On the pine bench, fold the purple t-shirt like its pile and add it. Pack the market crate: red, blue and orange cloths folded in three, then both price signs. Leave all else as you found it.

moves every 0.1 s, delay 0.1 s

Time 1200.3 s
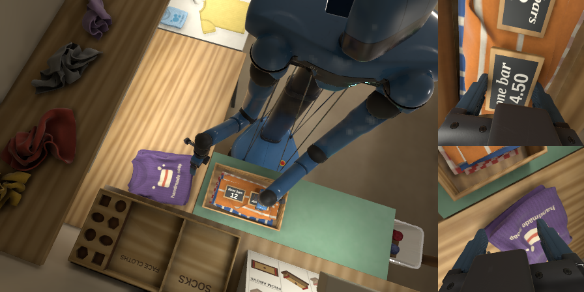C575 R476800309482594471452466419085e541782372 L558833268500600500529500596074e619773320

L500505500
L500505500
L500504500
L500505500
L500505500
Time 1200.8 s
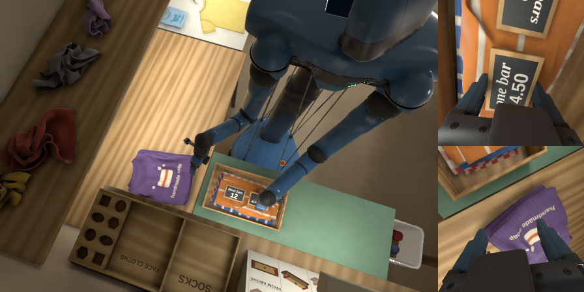C575 R476800309482594471452466419085e541782372 L558836268500600500529500596074e619773320

L500505500
L500505500
L500505501500500499500
hold
L500500500
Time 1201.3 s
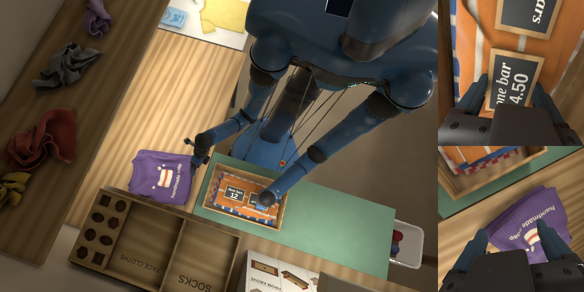C575 R476800309482594471452466419085e541782372 L558839269501600500529500596074e619773320

hold
hold
hold
L501500500500500500513
hold
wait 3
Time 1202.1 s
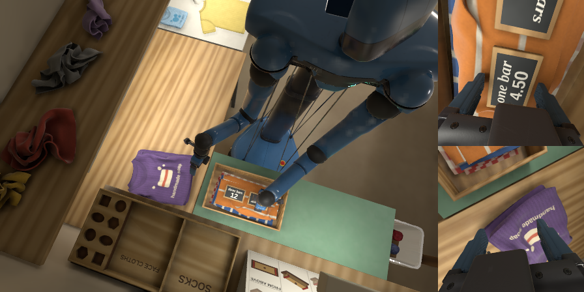C575 R476800309482594471452466419085e541782372 L558839268500600500529500596087e619773320

hold
hold
hold
L499484501499500501500
L500467501498500502500
L502460500495500502500
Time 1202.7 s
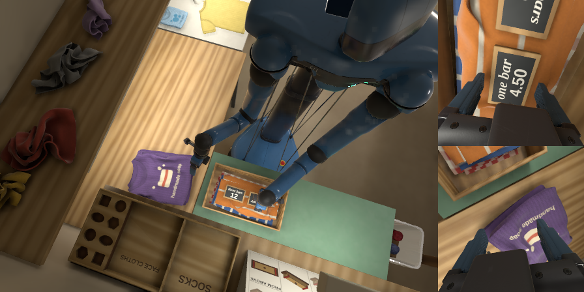C575 R476800309482594471452466419085e541782372 L558832269499600498529502596087e620774321

L505461499493500502504
L508463500492500502500
L511465500492500502500
L515469500493500502500
L518473499493500501500
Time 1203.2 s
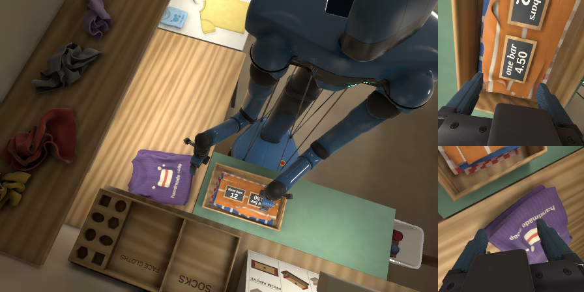C575 R476800309482594471452466419085e541782372 L563812268494599484528517594091e626777326

L522476497494500501500
L527478496494500502500
L533480495494499502500
L537483494494499501503
L541486492494500501500
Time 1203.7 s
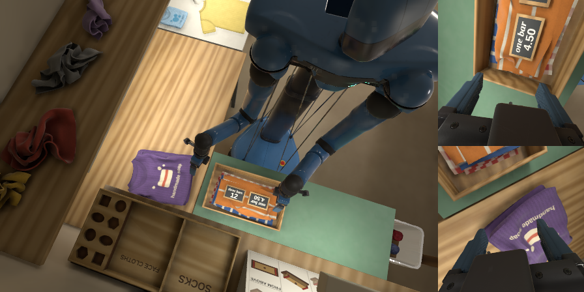C575 R476800309482594471452466419085e541782372 L579800266491596473527529592091e635780332

L540489492494500501500
L525494495
L508498499499500500500
hold
L499500500
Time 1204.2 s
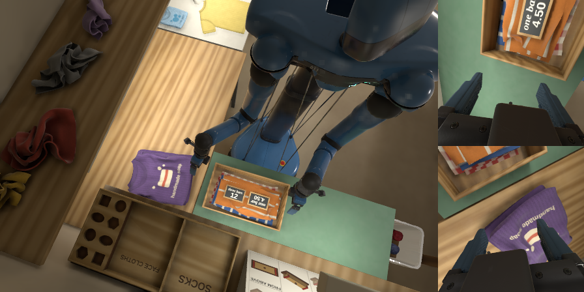C575 R476800309482594471452465419085e541782372 L590797264490594468527534590094e641781336

hold
hold
hold
B497501500
B487501500
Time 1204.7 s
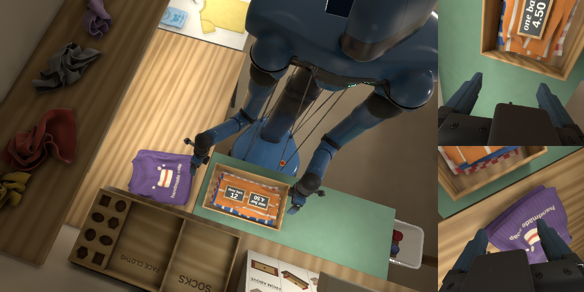C575 R477800309482594471452466419085e541782372 L590797264490594468527534590094e641781336

B473500500
B459500500
B449500500
B442500500
B441500500
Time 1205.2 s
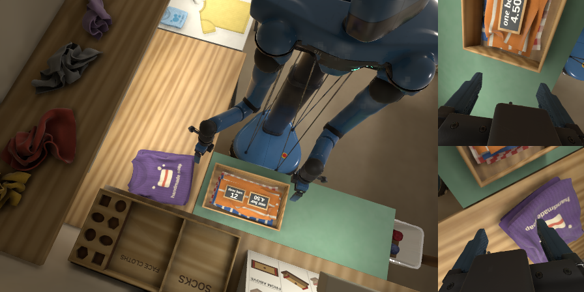C575 R483800331482594471452466419085e548782394 L597797286490594468527534590094e648781358

B443500500
B449500500
B458500500
B470500500
B483500500
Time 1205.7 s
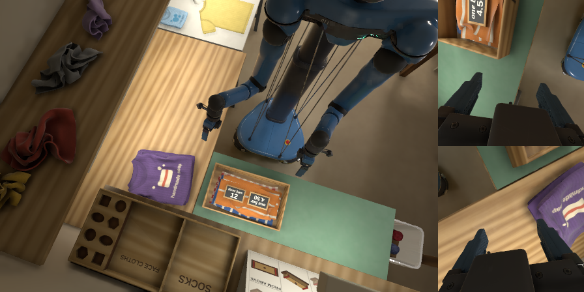C575 R491799356482594470452465420085e555782419 L605797311490594467527534590094e656781383

hold
hold
hold
hold
hold
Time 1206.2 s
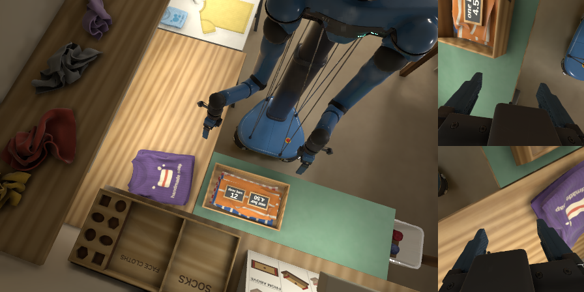C575 R491800356482594471452466419085e555782420 L605798311490594468527534590094e656781384

hold
hold
hold
hold
hold
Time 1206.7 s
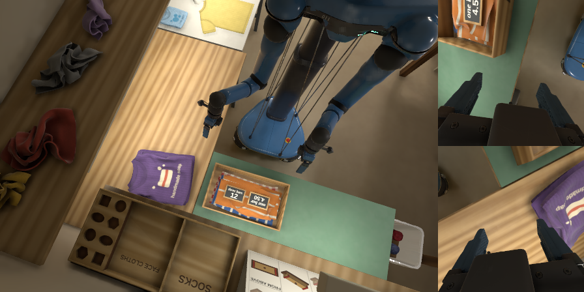C575 R491800357482594471452466419085e556782420 L605797312490594468527534590094e656781384

hold
hold
hold
hold
hold
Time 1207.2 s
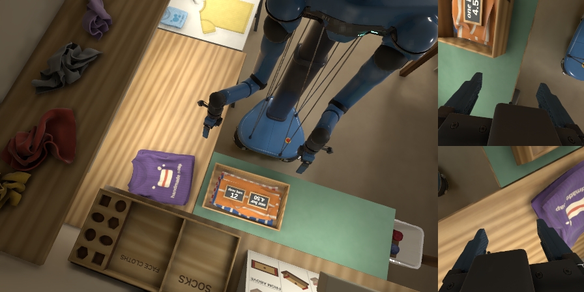C575 R491800357482594471452465419085e556782420 L605797312490594468527534590094e656781384

hold
hold
hold
hold
hold
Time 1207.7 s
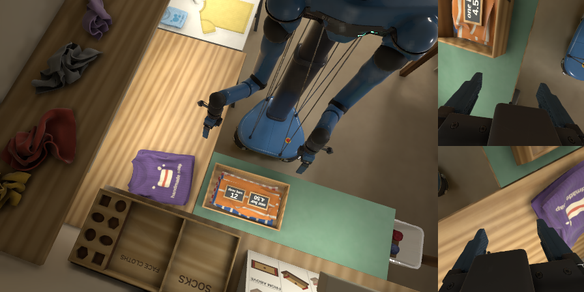C575 R491800357482594471452466419085e556782420 L605797312490594468527534590094e656781384

hold
hold
hold
hold
hold
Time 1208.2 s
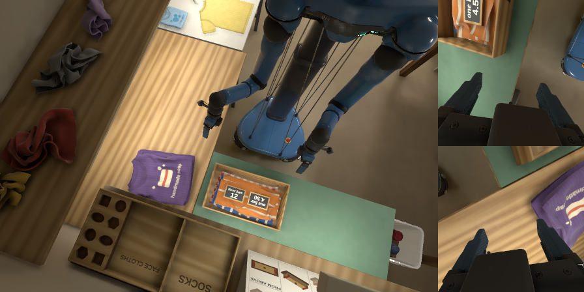C575 R491800357482594471452466419085e556782420 L605797312490594468527534590094e656781384

done
